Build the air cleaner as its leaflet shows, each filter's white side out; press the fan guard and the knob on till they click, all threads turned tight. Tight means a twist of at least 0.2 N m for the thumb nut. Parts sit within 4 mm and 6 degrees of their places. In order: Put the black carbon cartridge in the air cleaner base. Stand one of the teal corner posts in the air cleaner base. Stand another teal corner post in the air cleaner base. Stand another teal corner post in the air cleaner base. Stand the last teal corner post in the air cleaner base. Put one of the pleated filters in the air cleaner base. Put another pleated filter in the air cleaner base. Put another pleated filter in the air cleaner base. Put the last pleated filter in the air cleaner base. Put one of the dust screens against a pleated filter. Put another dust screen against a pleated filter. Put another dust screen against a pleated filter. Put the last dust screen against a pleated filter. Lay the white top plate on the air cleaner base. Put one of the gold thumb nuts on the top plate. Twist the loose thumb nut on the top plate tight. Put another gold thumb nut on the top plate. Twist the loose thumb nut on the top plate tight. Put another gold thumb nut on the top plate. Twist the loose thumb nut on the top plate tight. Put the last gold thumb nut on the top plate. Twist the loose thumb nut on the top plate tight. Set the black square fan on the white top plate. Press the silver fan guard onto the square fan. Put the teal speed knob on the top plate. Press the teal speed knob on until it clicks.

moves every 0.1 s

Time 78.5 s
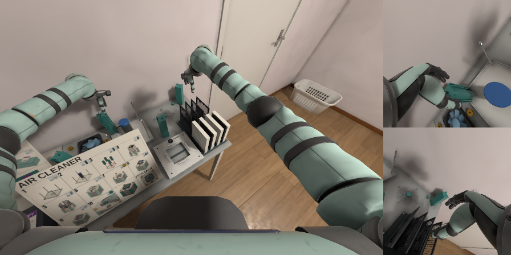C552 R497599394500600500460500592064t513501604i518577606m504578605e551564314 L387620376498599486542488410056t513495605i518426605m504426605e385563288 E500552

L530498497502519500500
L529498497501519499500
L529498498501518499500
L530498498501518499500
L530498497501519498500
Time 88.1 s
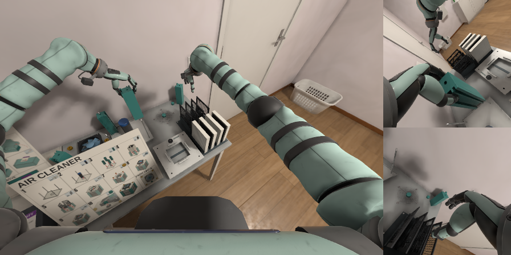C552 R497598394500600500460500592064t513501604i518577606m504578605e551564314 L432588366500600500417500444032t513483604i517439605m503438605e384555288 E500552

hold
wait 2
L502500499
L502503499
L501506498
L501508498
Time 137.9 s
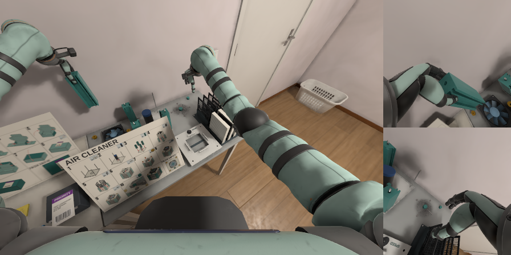C552 R498599395501600500460500592064t513501604i518577606m504578605e542571310 L376578377501600500555500417032t511483604i519439605m504438605e380551284 E500552

B530456499
B533451499
B535448499
B536446499
B536446499
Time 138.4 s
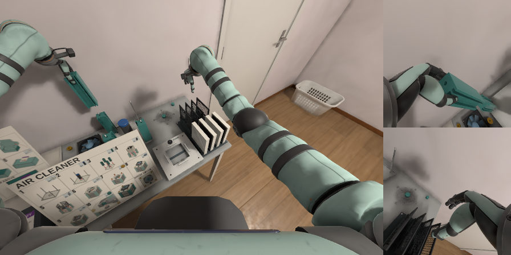C552 R497599394500600500460500592064t513501604i518577606m504578605e539571308 L375578376500600500555500417032t511483604i519439605m504438605e377551282 E500552

B535447499
B533451499
B530456499
B526461499
B521468499
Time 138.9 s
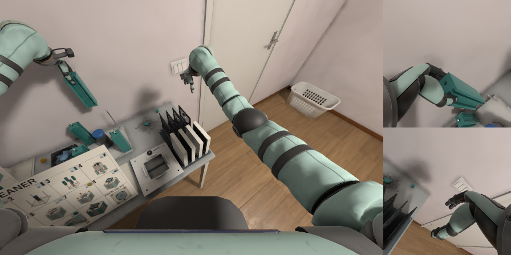C552 R496599393500600500460500592064t513501604i518577606m504578605e540571309 L374578376500600500555500417032t511483604i519439605m504438605e378551283 E500552

B516477500
B510486500
hold
hold
L496500496 B500500500
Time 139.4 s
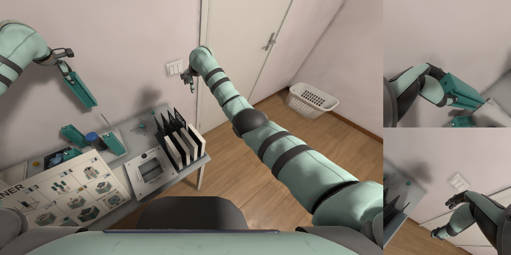C552 R497599393500600500460500592064t513501604i518577606m504578605e542571309 L375578376500600500555500417032t511483604i519439605m504438605e379551283 E500552

L498505497
L502510499
L503516499
L500520497
L498515496
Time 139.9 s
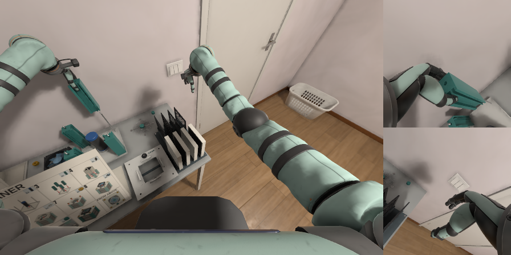C552 R497599394500600500460500592064t513501604i518577606m504578605e541571309 L373587375500600500555500417032t511483604i519439605m504438605e378554282 E500552

L498508497
hold
hold
hold
hold
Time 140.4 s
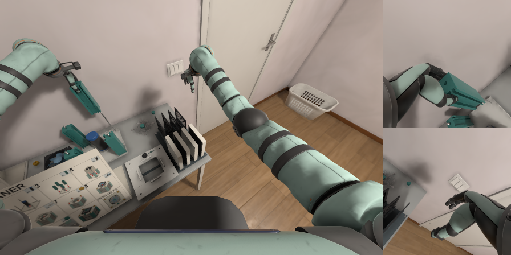C552 R497599394500600500460500592064t513501604i518577606m504578605e542571310 L374588375500600500555500417032t511483604i519439605m504438605e379555282 E500552

hold
L501498498
hold
hold
hold
hold
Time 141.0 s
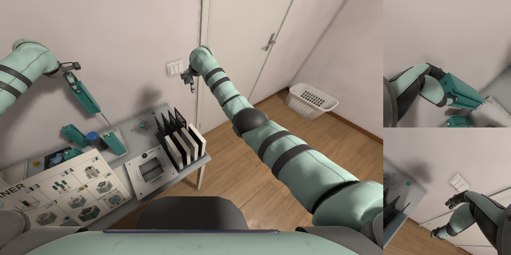C552 R497599394500600500460500592064t513501604i518577606m504578605e542571310 L373588375500600500555500417032t511483604i519439605m504438605e379555282 E500552

hold
hold
hold
L502497498
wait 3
L502499500
L503502500
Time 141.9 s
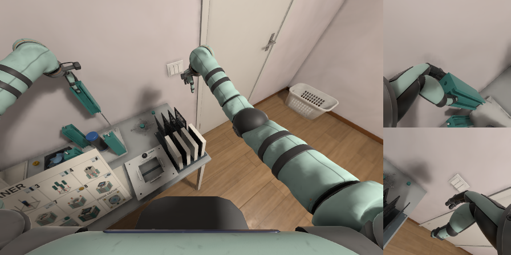C552 R497599394500600500460500592064t513501604i518577606m504578605e542571310 L374588375500600500555500417032t511483604i519439605m504438605e379555282 E500552

L503504500
L503506501
L504506501
L504506500
L502505499
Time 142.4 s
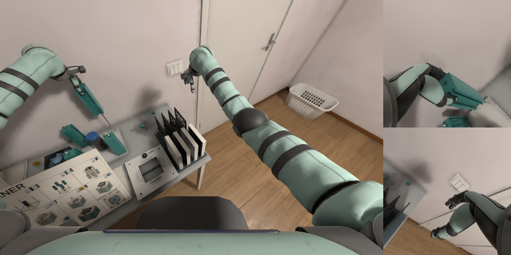C552 R497599394500600500460500592064t513501604i518577606m504578605e542571310 L375593376500600500555500417032t511483604i519439605m504438605e380557282 E500552

L501503499
L501501499
L502500498
L502499498
hold
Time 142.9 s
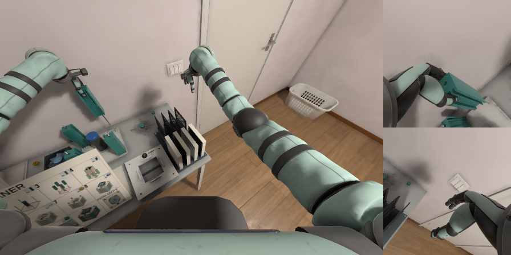C552 R497599394500600500460500592064t513501604i518577606m504578605e542571310 L375595376500600500555500417032t511483604i519439605m504438605e380558282 E500552

hold
hold
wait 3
L501500498
L501502498501499500500
L501505498501498500500
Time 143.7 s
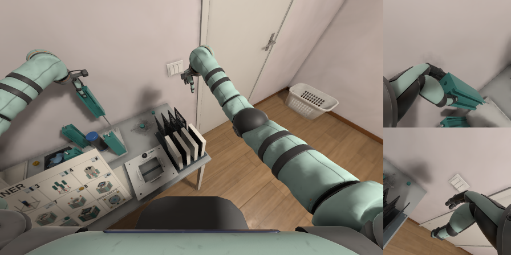C552 R497599394500600500460500592064t513501604i518577606m504578605e542571310 L375596376501600501556500417032t511483604i519439605m504438605e380559282 E500552

L501508497501497500500
L501512497501497500500
L501515498501498500500
L501519498500499501500
L502522498
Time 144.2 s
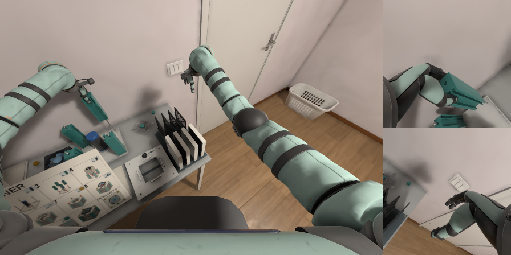C552 R497599394500600500460500592064t513501604i518577606m504578605e542571310 L375604376500600502559501419032t511483604i519439605m504438605e380562281 E500552

L502526498
L501529498
L501531498499500500500
L501531498
L502531498
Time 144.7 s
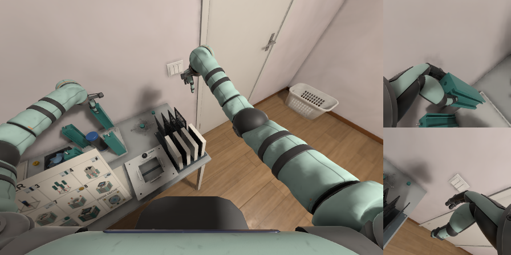C552 R497599394500600500460500592064t513501604i518577606m504578605e542571310 L375623376500600500559500419032t511483604i519439605m504438605e383570282 E500552

L502531498
L501528498499500501500
L501523498
L502515499501500500500
L502508499
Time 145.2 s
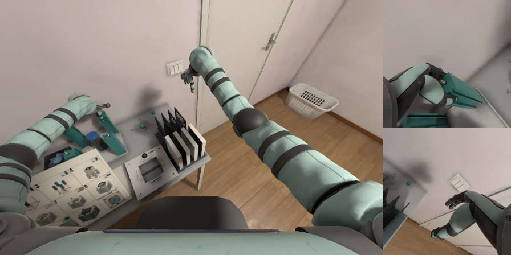C552 R497599394500600500460500592064t513501604i518577606m504578605e542571310 L375637376500600500559500419032t511483604i519439605m504437605e387577283 E500552

L501503499502500500500
L501500500
hold
hold
hold
hold
